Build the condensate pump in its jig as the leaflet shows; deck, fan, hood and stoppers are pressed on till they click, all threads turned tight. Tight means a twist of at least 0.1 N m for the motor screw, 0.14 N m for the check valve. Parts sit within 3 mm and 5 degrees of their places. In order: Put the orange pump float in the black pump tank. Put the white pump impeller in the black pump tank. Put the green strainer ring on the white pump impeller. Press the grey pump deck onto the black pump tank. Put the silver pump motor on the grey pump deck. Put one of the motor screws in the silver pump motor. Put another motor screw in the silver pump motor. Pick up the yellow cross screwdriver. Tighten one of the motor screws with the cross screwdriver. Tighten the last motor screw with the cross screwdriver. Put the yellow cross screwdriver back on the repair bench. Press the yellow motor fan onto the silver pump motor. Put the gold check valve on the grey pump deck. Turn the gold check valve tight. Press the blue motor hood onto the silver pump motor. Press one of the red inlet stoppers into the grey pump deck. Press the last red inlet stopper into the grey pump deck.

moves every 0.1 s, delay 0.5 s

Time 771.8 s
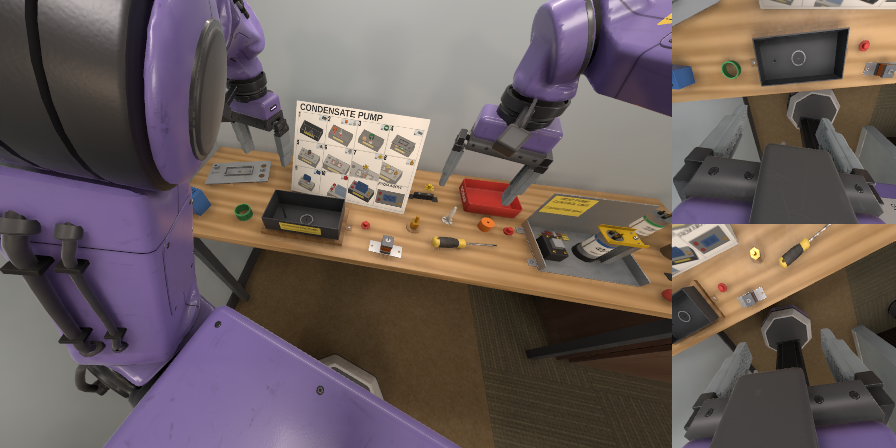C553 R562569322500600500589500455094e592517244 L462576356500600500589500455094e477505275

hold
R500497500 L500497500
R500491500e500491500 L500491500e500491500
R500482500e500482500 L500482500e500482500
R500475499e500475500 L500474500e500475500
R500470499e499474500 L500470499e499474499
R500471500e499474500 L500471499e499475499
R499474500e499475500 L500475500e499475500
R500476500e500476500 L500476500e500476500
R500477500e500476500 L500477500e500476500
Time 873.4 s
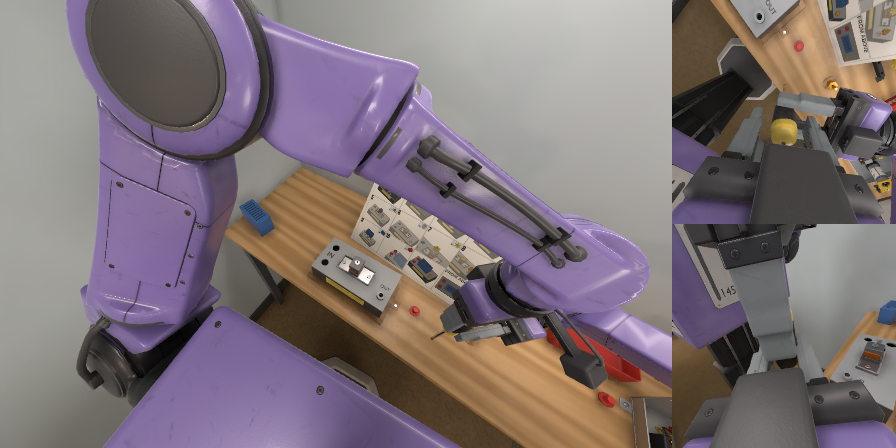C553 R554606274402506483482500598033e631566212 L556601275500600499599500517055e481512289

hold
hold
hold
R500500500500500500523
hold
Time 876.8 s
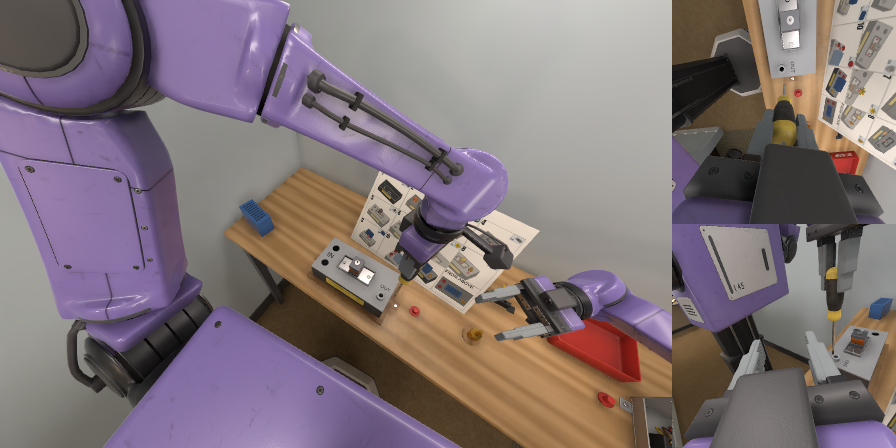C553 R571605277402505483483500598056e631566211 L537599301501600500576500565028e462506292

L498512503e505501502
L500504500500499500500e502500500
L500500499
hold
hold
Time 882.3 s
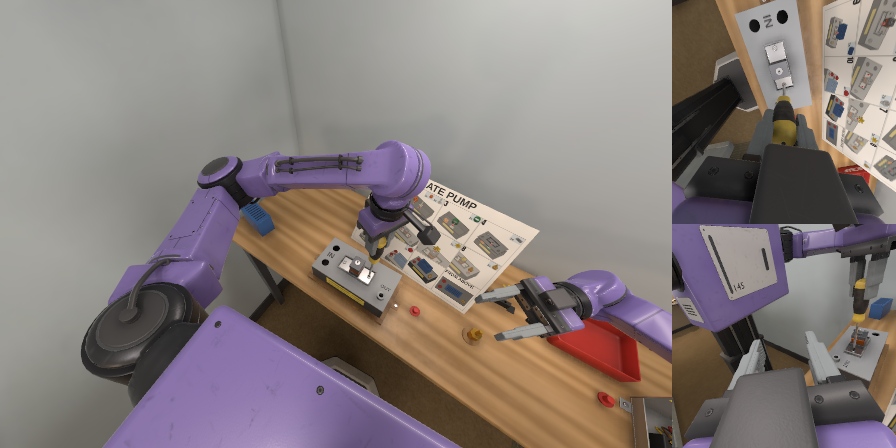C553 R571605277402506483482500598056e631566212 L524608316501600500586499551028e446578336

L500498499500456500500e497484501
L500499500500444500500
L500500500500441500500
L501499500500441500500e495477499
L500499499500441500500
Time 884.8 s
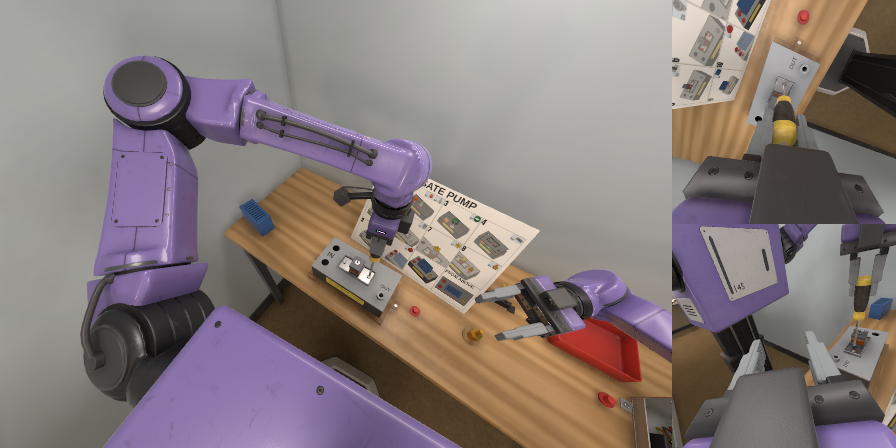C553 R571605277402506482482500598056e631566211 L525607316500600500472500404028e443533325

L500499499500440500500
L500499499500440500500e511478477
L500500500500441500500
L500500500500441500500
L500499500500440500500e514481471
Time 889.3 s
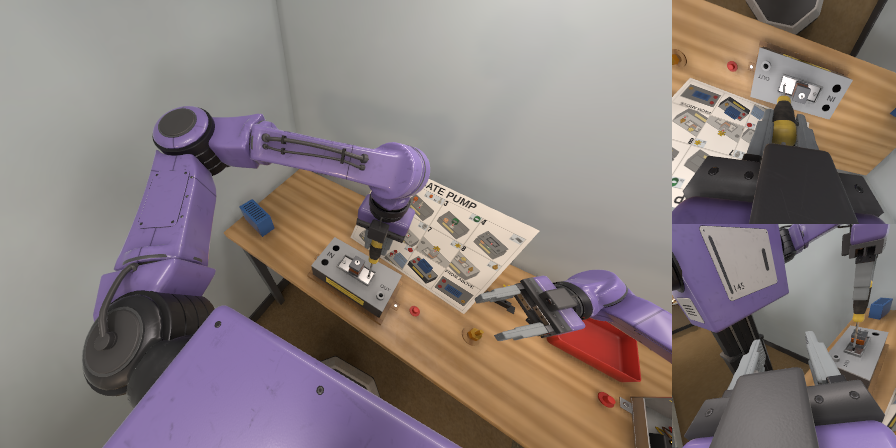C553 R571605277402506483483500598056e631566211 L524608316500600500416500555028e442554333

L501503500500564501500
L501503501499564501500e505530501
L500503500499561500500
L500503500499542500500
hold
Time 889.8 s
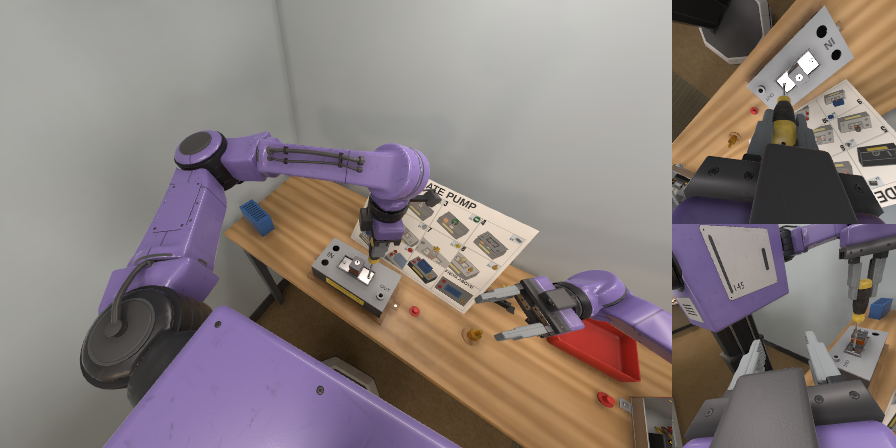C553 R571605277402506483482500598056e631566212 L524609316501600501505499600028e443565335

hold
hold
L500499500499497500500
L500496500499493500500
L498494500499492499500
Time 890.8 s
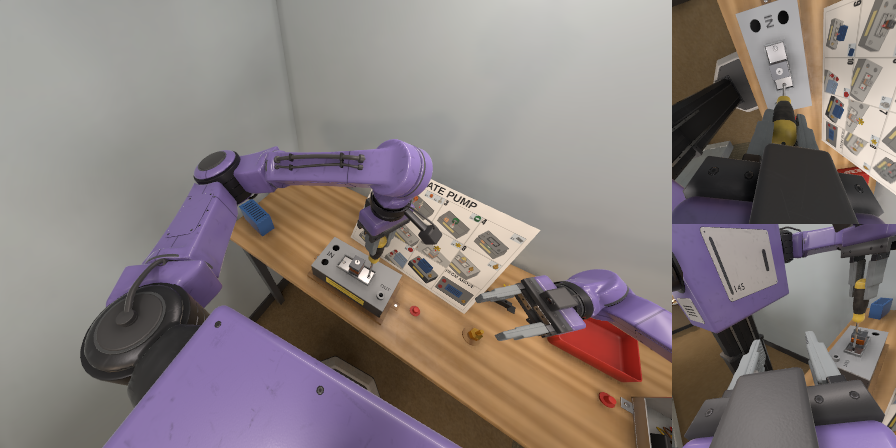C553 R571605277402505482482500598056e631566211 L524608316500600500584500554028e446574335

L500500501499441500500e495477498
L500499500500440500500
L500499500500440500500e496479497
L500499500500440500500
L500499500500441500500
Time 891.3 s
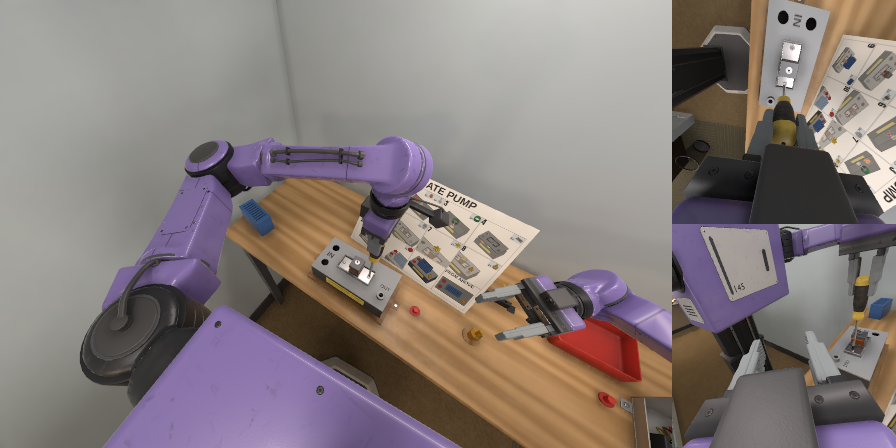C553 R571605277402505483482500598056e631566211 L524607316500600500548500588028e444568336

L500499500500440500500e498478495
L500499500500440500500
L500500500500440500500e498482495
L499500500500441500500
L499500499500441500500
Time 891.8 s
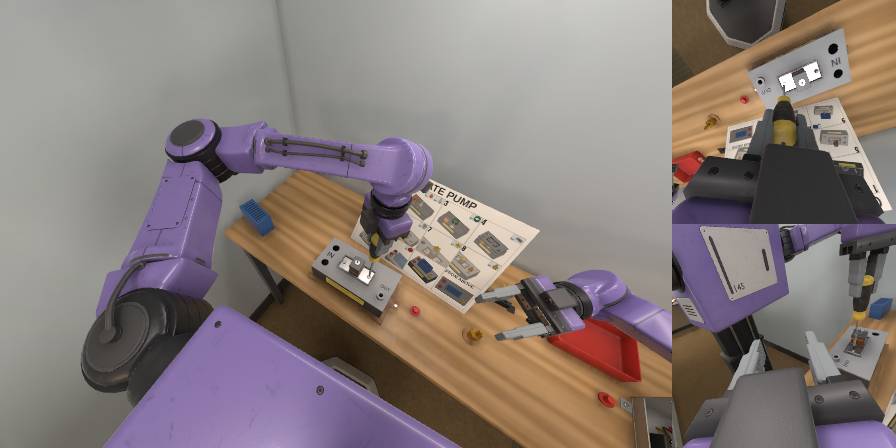C553 R571605277402505482482500598056e631566211 L524607316500600500453500589028e442557334

L500499499500440500500e500477491
L500499499500440500500
L500499500500440500500
L500499500500440500500e502478489
L500499501499440500500
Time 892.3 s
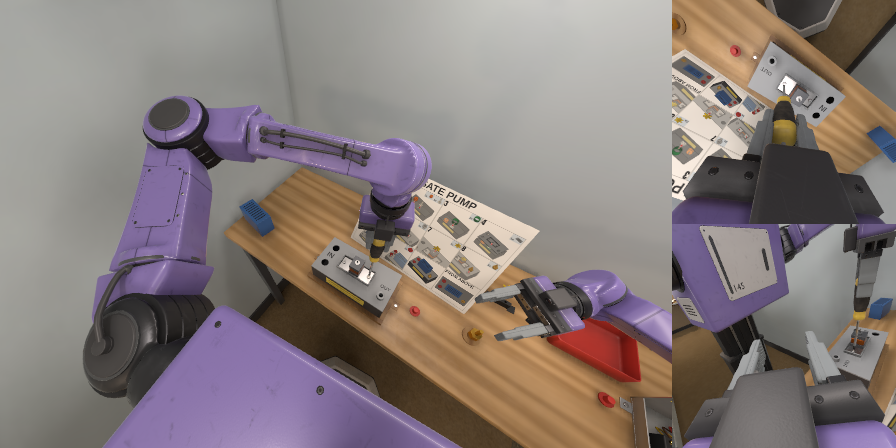C553 R571605277402506482482500598056e631566211 L524607316500600500401500511028e442547331

L500499501499440500500
L500500500500441500500e504477486
L499500500500441500500
L500500499500441500500
L500499499500440500500e507476481
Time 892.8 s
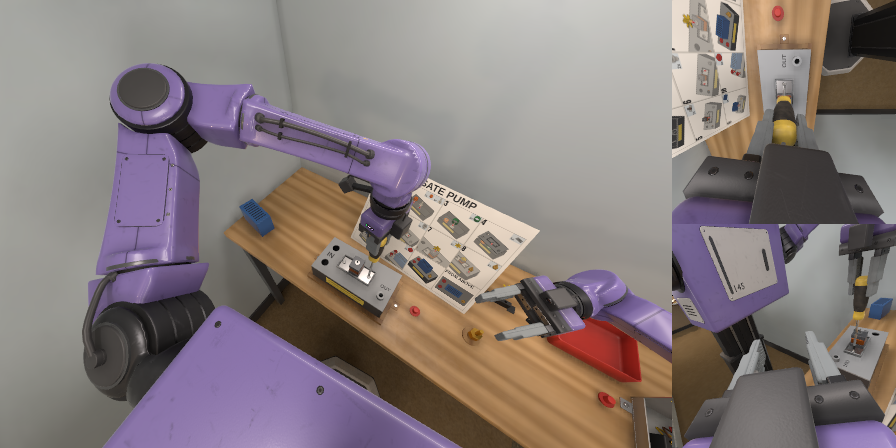C553 R571605277402505482482500598056e631566211 L524607316500600500436500423028e442536326

L500499499500440500500
L500499499500440500500
L500499500500440500500e510478476
L500499500500440500500
L500499500500441500500
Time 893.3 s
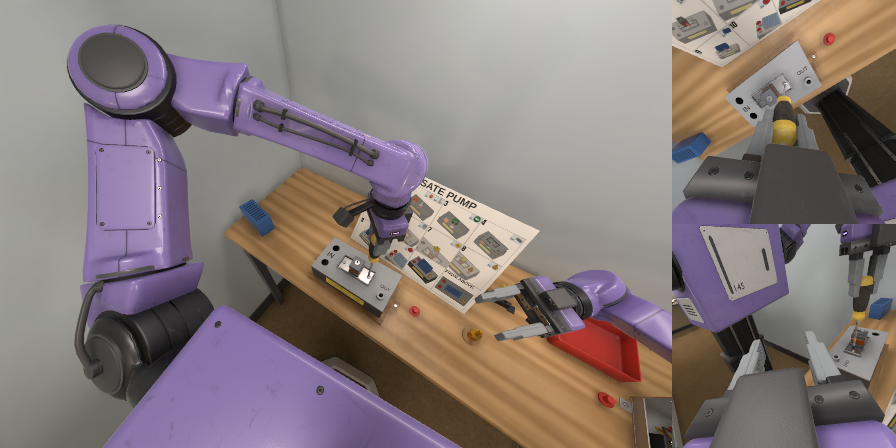C553 R571605277402505482482500598056e631566211 L524607316500600500528500404028e445525319

L500499501500441500500e514480472
L499500500500441499500
L499500500500444499500
L500500501500462500500
hold
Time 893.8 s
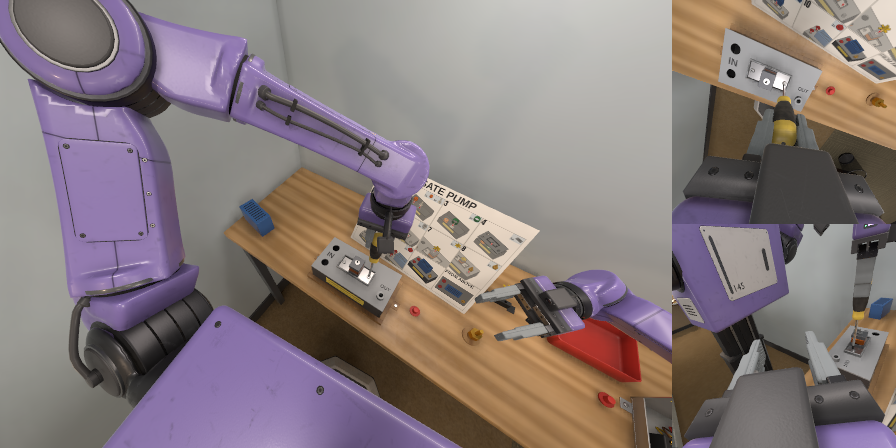C553 R571605277402505482482500598056e631566211 L524607316500600500596500471028e450514309

L500499500500496500500
hold
hold
hold
hold
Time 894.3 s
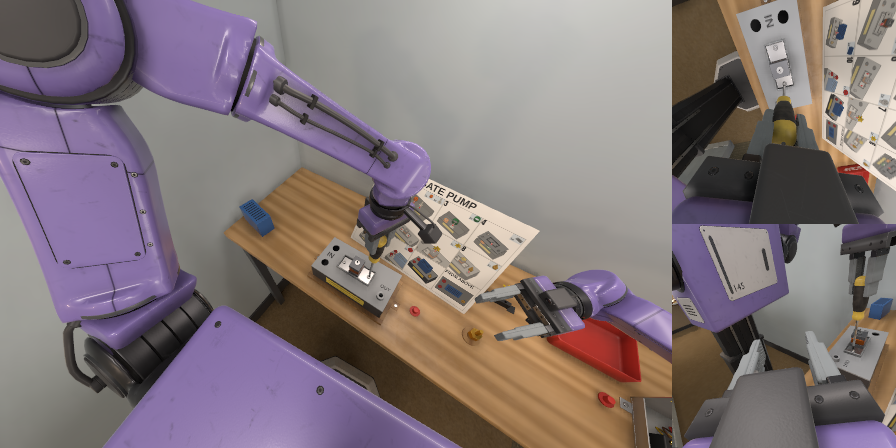C553 R571605277402506482482500598056e631566211 L524607316500600500583500556028e457506295

L500502500e499502504
L500504501
L500506501
L500506500500501500500
L499504499500508500500
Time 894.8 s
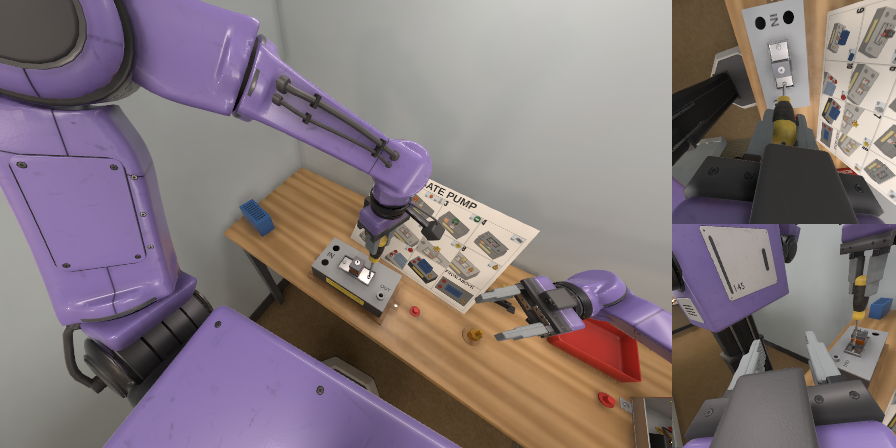C553 R571605277402506482482500598056e631566211 L524607316500600500581500559028e457506295

L499502498500518500500
L499503497500535500500
L499503499499550500500e485515528
L500503500498559501500
L499503501498561501500e482525536
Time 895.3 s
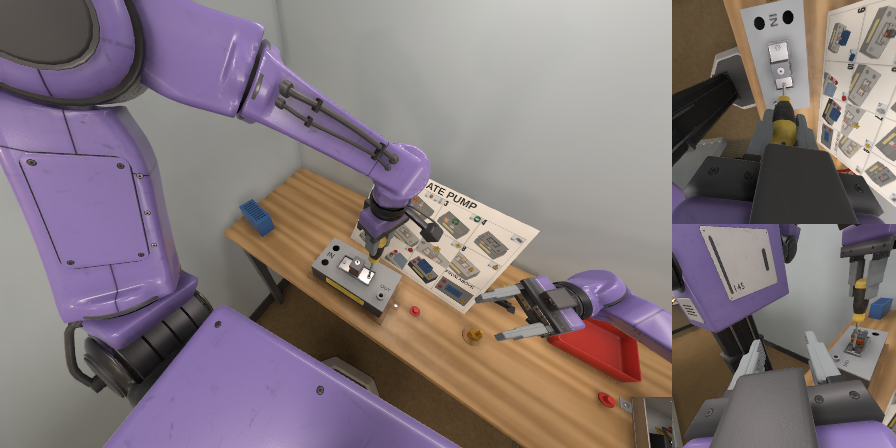C553 R571605277402506483482500598056e631566211 L524609316500600500581500558028e458507296

L500503500498562501500
L498503499499562500500e484527532
L498503499499563500500
L497503500499563500500e488528527
L498503500499562501500
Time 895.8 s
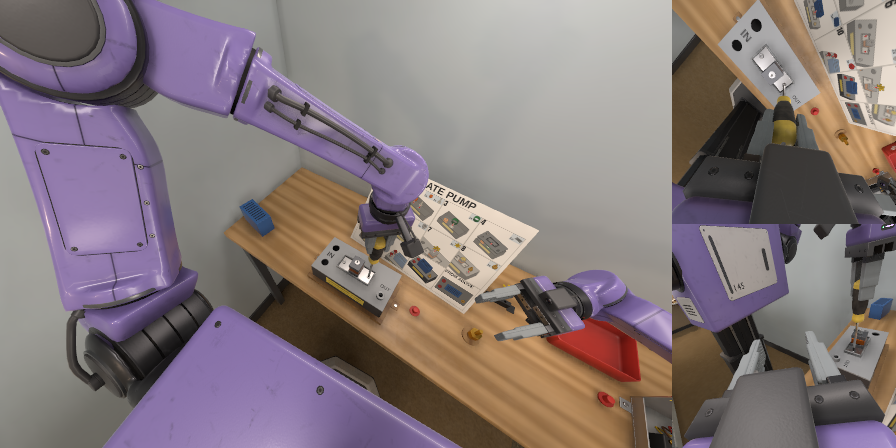C553 R571605277402506483483500598056e631566212 L524609316500600502600500503028e453511304

L499503500499562501500e493529522
L501503500499562502500
L499503501499563501500e496529519
L499503500499563501500
L498503499500562500500e495528516
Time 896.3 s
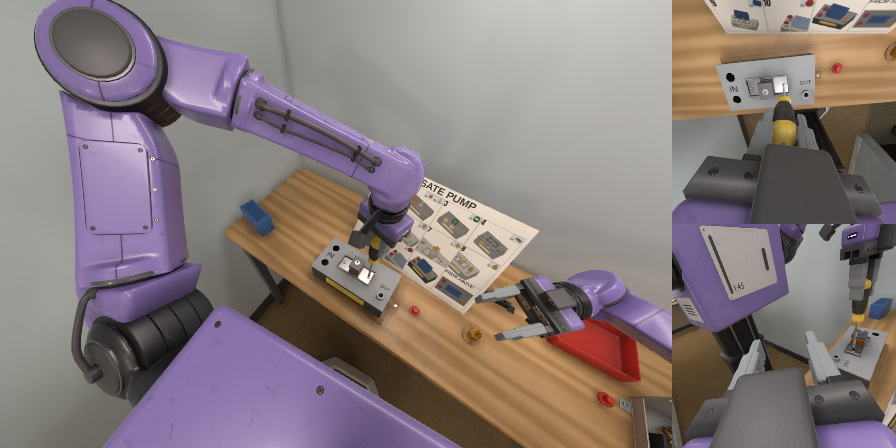C553 R571605277402506483483500598056e631566212 L524609316501600501556500417028e446522317

L498503499500562500500
L498503499500562500500
L500503501499563501500e499526511
L499503500500563501500
L500503501499562501500e500527510
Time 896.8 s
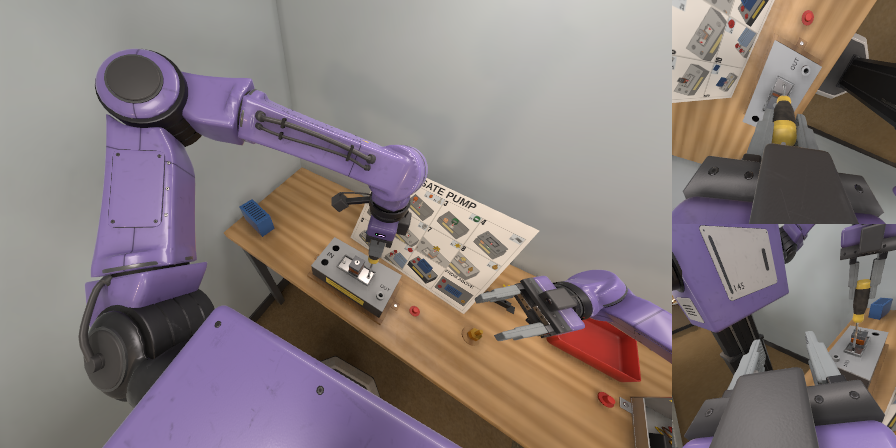C553 R571605277402506483483500598056e631566211 L524609316500600500459500409028e443534325

L499503499500562500500
L499503500500562500500e500526508
L499503499500563500500
L500503501499563501500e502525506
L500503501499562501500
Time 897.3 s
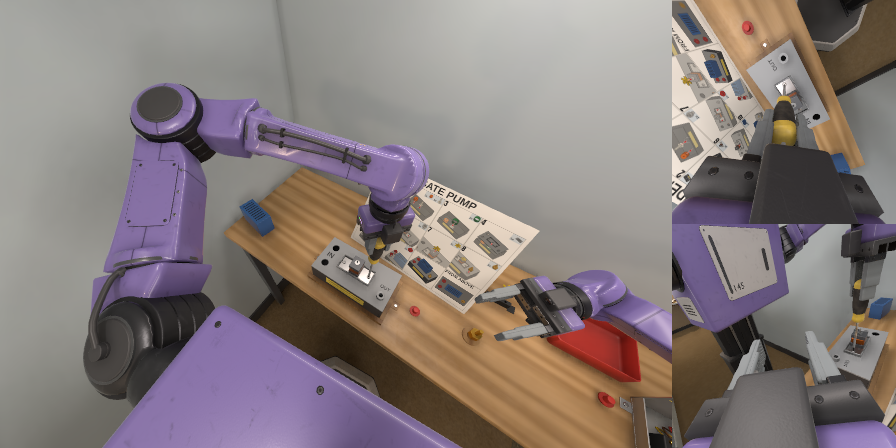C553 R571605277402506483483500598056e631566211 L524609316500600501401500486028e442544330

L499503501499562500500e500528505
L499503499500562500500
L499503499500563500500
L499503500499563500500e504526502
L499503500499562500500
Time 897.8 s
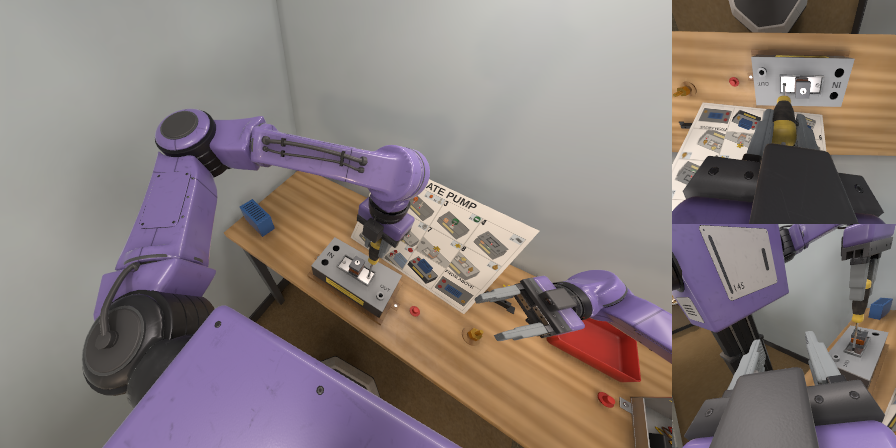C553 R571605277402506483483500598056e631566211 L524609316500600501435499576028e442555334

L499503500499558500500
L499503500499540500500
hold
hold
L501503500499501501500
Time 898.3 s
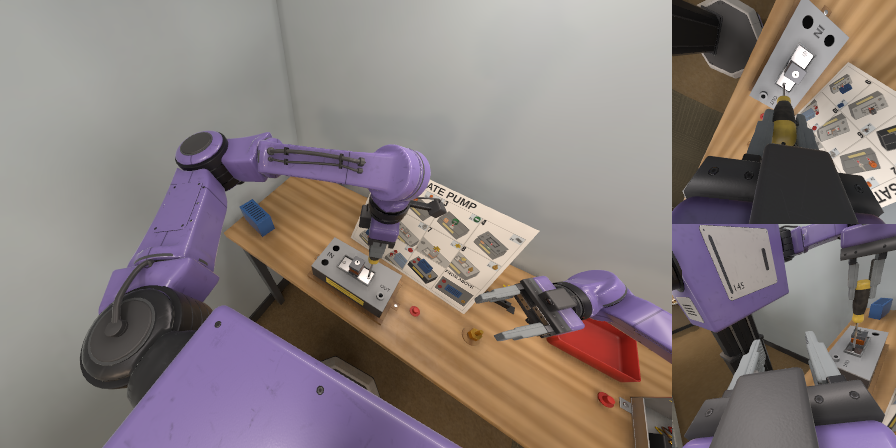C553 R571605277402506483483500598056e631566212 L524609316500600501530499595028e443565335

hold
hold
L499500500499497500500
L500497500499493500500e500498500
L499495500499492500500
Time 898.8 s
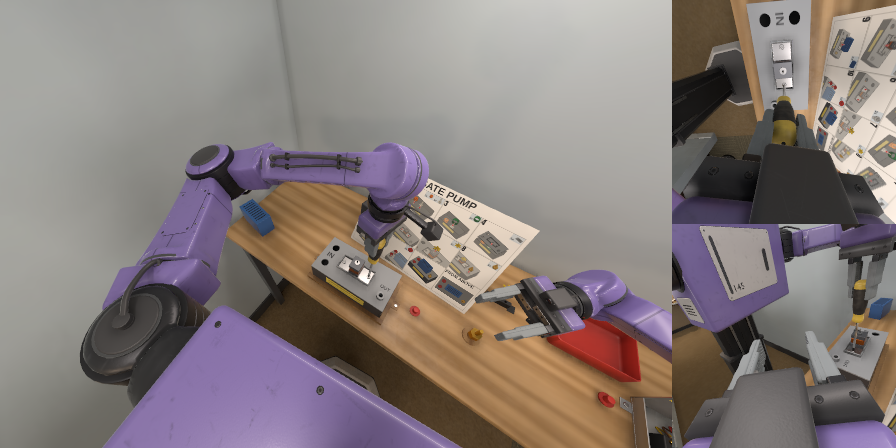C553 R571605277402506483483500598056e631566212 L524609316501600501575499566028e444571336

L499494498500490500500
L500496499500475500500
L500498499500457500500e498484499
L500499500500444500500
L500500500500441500500
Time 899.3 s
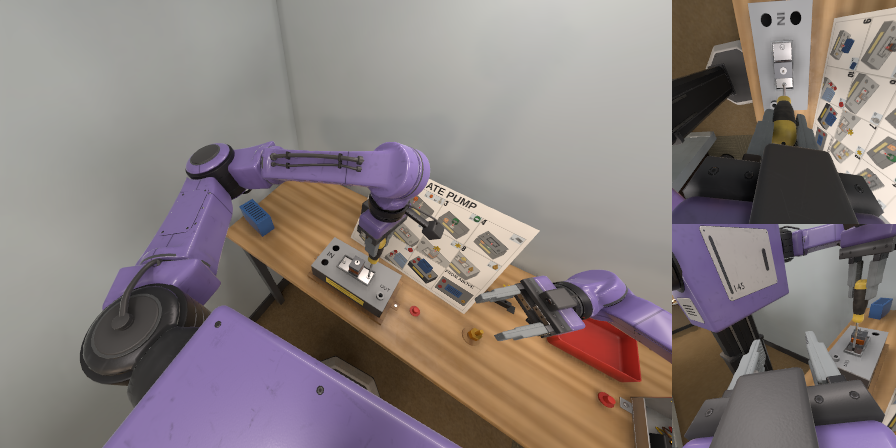C553 R571605277402506482482500598056e631566211 L524609316500600500573500568028e444571336

L500499500500440500500e496478497
L500499500500440500500
L500499500500440500500
L500499500500440500500e497480496
L500500500500440500500
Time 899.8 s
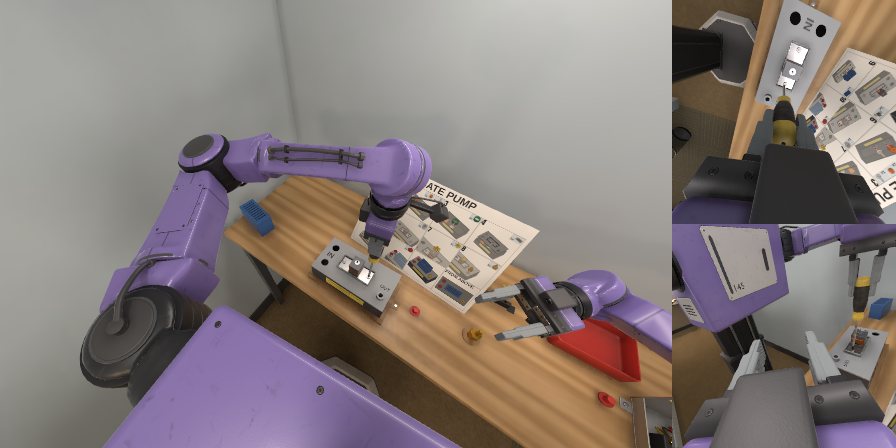C553 R571605277402506482482500598056e631566211 L524607316500600500531500595028e443565335

L500500500500441500500
L500500500500441500500e498478493
L500499500500441500500
L499499499500440500500
L499499499500440500500e500478491
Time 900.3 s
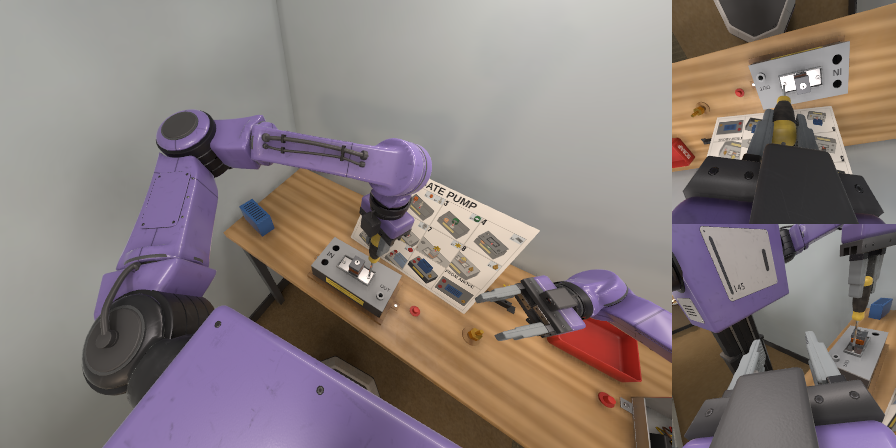C553 R571605277402505482482500598056e631566211 L524607316500600500438500579028e442554333

L500499499500440500500
L500500500500440500500
L500499500500440500500e502478489
L500499501499440500500
L500499501499441500500
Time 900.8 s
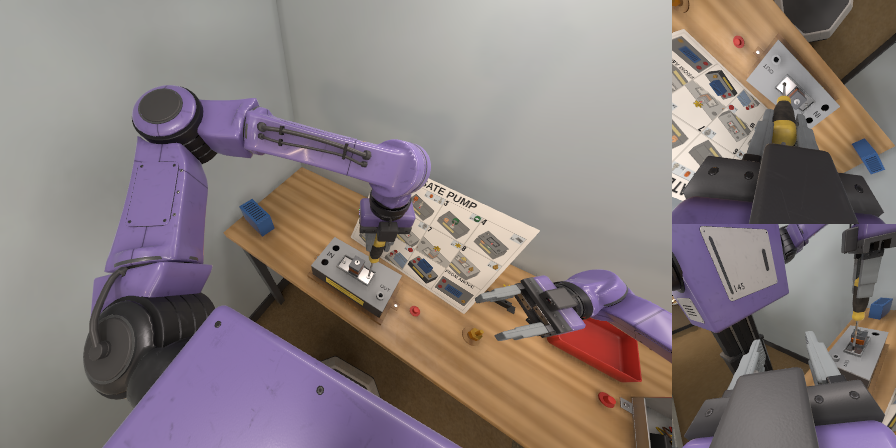C553 R571605277402506482482500598056e631566211 L524607316500600500400500493028e442543330

L500500500500441500500e505476484
L500499500500440500500
L500499499500440500500e506477482
L500499500500440500500
L499500500500441500500
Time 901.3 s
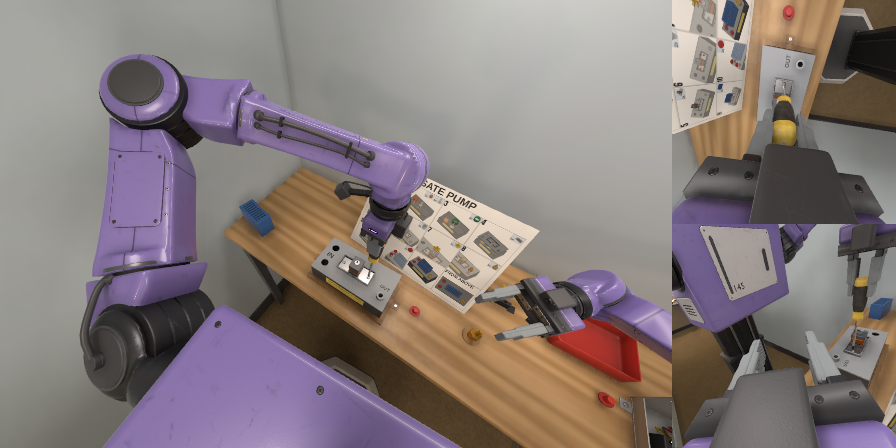C553 R571605277402505482482500598056e631566211 L524607316500600500451500413028e443533325

L500500500500440500500e509477477
L500499500500440500500
L500499499500440500500
L500499500500441500500e513480472
L500499500500441500500
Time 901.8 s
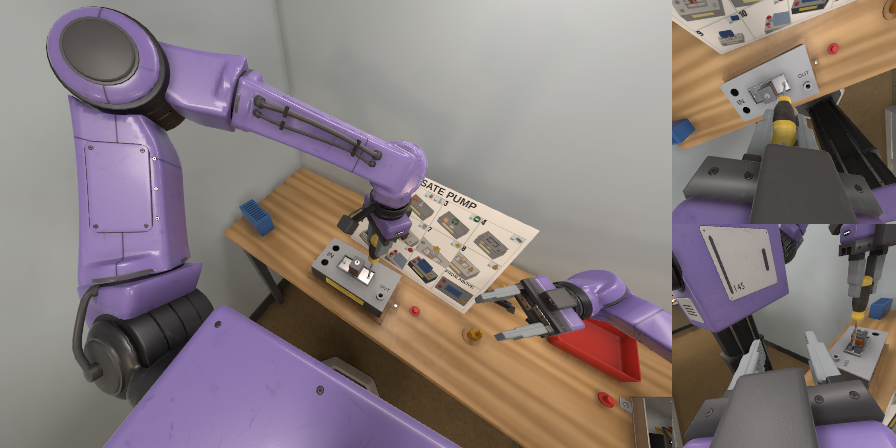C553 R571605277402505482482500598056e631566211 L524607316500600500545500411028e446521316

L500500500500441500500
L498500500500440499500e517485469
L499500500500444499500
L500499501500462500500
hold
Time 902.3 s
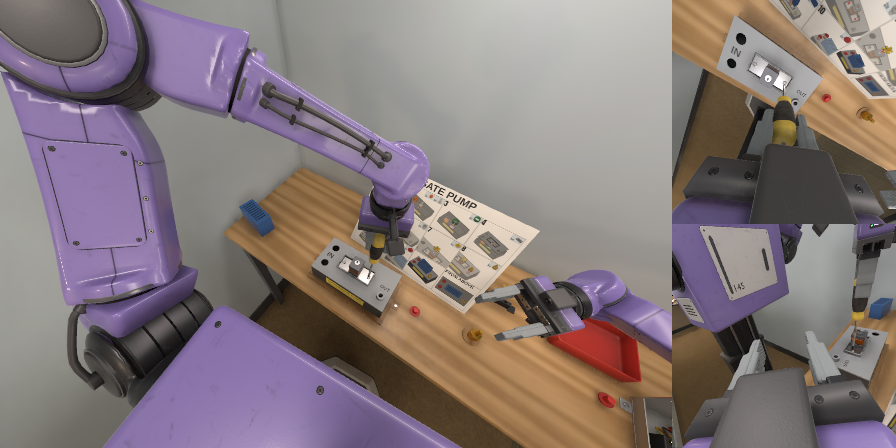C553 R571605277402505482482500598056e631566211 L524607316500600500599500488028e452511304

hold
L500500500500500500500
hold
hold
L500501500
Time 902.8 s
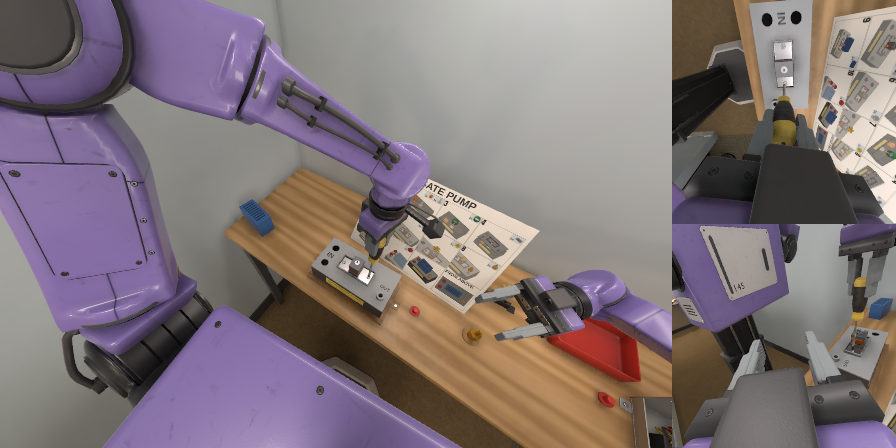C553 R571605277402506482482500598056e631566212 L524607316501600500572500570028e459504291

L500504501
L499506501
L499507501500501500500
L500504499500507500500
L500503498500517500500e494504511
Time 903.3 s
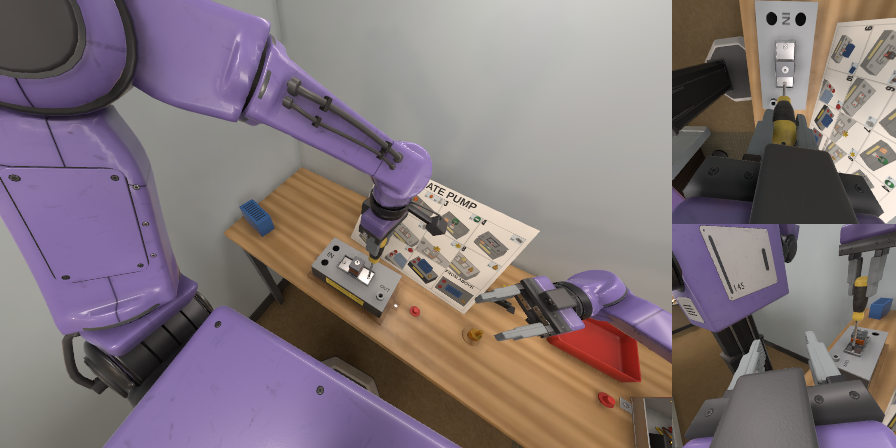C553 R571605277402506482482500598056e631566211 L524607316500600500569500572028e460504290

L500503498500536500500
L499503499499552500500e481513531
L499503499499561500500
L499503501498563500500e480521538
L498503501498564500500
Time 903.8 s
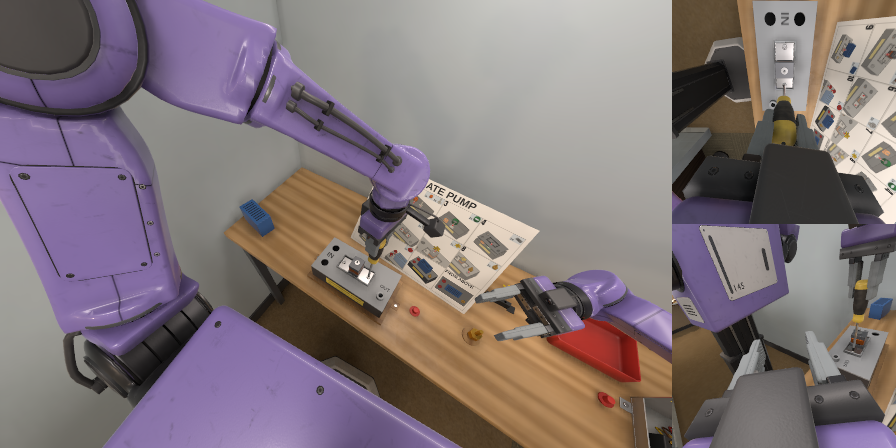C553 R571605277402506483482500598056e631566212 L524609316500600500571500570028e461505291

L500503501498565501500e483526536
L500503499499565501500
L500503500499564501500e487528530
L498503500499564500500
L498503500499564500500e489530527
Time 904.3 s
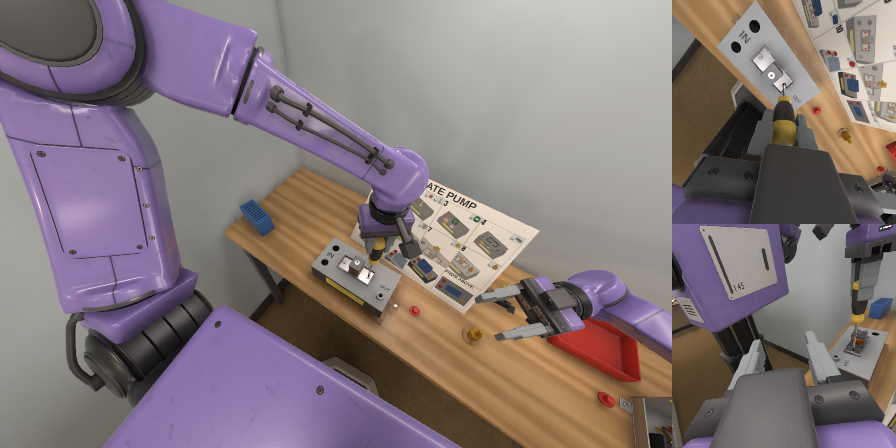C553 R571605277402506483483500598056e631566211 L524609316500600502600500499028e454510302

L500503500499565501500
L500503501499565501500e494529522
L500503501499564501500
L498503499500564500500e493529517
L499503499500564500500
